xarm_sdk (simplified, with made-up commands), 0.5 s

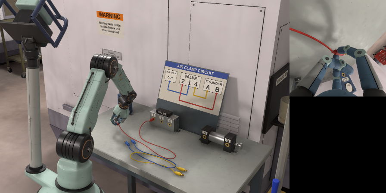R 490 252 47, 6 42 -90, 12 90 43, 19, tips 0 28 101, 12 1 142, -12 1 142. Base. Camera -734 -939 958, 72 57 -40, 62 -78 -1
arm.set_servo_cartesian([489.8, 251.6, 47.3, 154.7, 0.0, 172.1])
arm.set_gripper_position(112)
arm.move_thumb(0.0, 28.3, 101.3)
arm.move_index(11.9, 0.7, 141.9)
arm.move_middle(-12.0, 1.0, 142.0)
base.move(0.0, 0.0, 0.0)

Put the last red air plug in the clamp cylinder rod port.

arm.set_servo_cartesian([503.4, 117.2, 77.1, 154.5, -0.1, 157.3])
arm.set_gripper_position(25)
arm.move_thumb(0.0, 28.2, 101.6)
arm.move_index(-8.1, -2.2, 129.4)
arm.move_middle(8.4, -1.8, 129.6)
base.move(0.2, 0.0, 0.0)
